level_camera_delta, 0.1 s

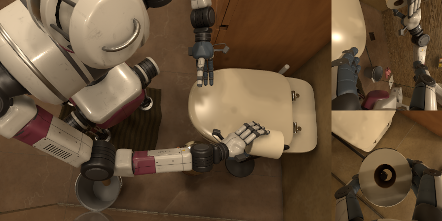R 322 900 154, 89 36 30, 9 -76 64, 90, tips 0 -58 146, 23 47 147, 0 50 147, -23 50 147. L 143 897 374, 2 40 -92, -29 -87 -39, 126, tips 0 73 145, 23 -71 147, 0 -71 147, -23 -71 147. Camera 1524, 0 96 28, 100 0 0

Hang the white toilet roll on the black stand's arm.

R515508497500500500485t500507501i500498500m500494501r500495500 L500500500t500500500i500500500m500500500r500500500
